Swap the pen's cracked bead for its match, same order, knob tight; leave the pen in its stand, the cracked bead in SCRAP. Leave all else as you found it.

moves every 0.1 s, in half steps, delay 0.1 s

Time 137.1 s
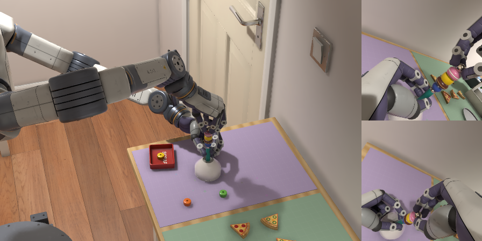C539 R516750550500600500600500498005t513537624i524558625m506556625r491540559l479540553e450673483 L517773551510521403400500490006t515465625i525445626m506443625r490457556l478458551e420768643

R500500500500524500500t505507498i498496498m500498499
R501500498r499501499
Rl500501499
Rt504508498i499495499r499501499
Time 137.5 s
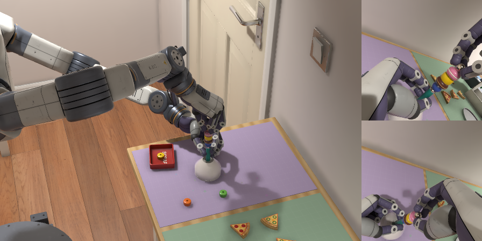C539 R516750550500600500599500483006t514537624i523559625m506556624r490541557l479541552e452674486 L517773552510521403400500490006t515465625i525445626m506443625r490457556l478458551e420768643

Rt505510497i499494499m500497499r500501499
R500500500500512500500t504509497m500498499r500502499
R500500500500526500500t504507498i499495498m500499500
R501502502500538500500e518508524
R501502502500542500500i499495498
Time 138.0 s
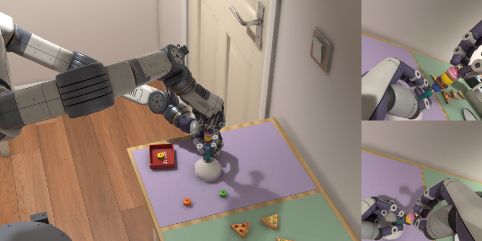C539 R516750550500600500596500473006t514537624i524559625m506556625r490543556l478542551e453673488 L517773551510521403400500490006t515465625i525444626m506443625r490457556l478458551e420768643

R500502500500542500500e519510530
R499500498500542500500t505508498m500498499 Lt503482494i496513495
R500502500500538500500t505507498
R502502499498534501500t505508498m500497499
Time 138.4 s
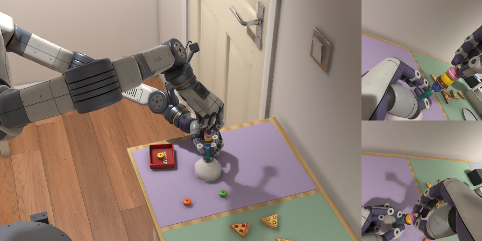C539 R516750551500600500584500445006t514537624i524558625m506556625r490543556l478542551e456675495 L517773551510521403400500490006t515465625i524444626m506443625r490457556l478458551e420768643

R500502500498522501500t505507498m500498499
hold
Re503506497
Rt505508497i499494498
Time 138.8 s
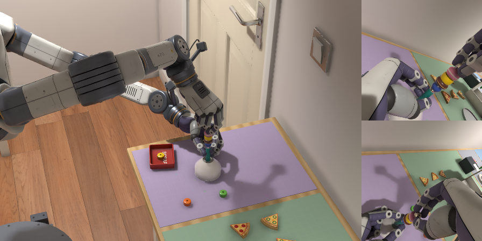C539 R516750551500600500578500438006t514537624i524558625m506556625r490543556l478542551e457674498 L517773552510521403400500490006t515465625i524444626m506443625r490457556l478458551e420768643

R502502499t505510497m500497499
Rt505511497i498493498
Rt503506499i499496499m500498500 Lt501490497i498508497m500504498
Rt501500500i500499500m500501500 Lt500499500i500501500m500501500
